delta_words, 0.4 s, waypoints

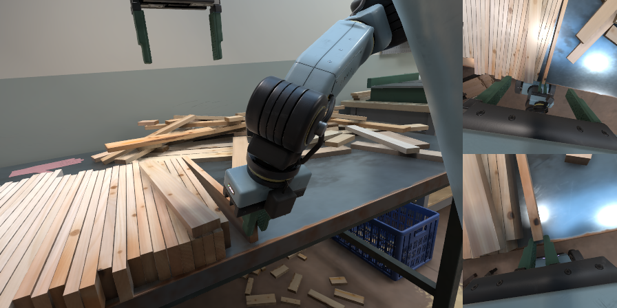R 20 232 358, -18 91 38, 90 0 43, 16. L -76 -47 451, 0 100 0, 90 0 43, 110. Camera 271, -2 29 96, 100 9 0

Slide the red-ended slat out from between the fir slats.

R right 33 away 16 ccw 4 close 16 L right 0
